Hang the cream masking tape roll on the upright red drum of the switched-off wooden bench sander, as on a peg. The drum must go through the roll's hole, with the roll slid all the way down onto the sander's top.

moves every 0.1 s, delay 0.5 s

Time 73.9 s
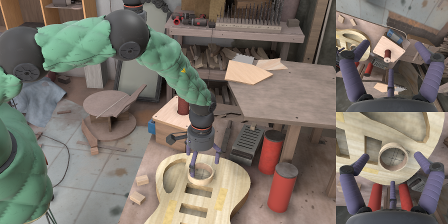C533 R524674449502600504444498583102e475550407 L470606523500600500444500583102e389513507

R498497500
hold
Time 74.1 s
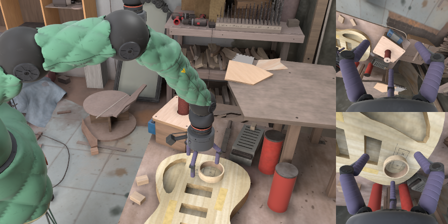C533 R524674449502600504444498583102e475550407 L470606523500600500444500583102e389513507

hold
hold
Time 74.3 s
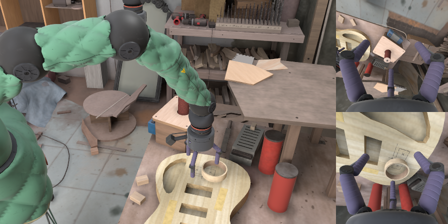C533 R524674449502600504444498583102e475550407 L470606523500600500444500583102e389513507

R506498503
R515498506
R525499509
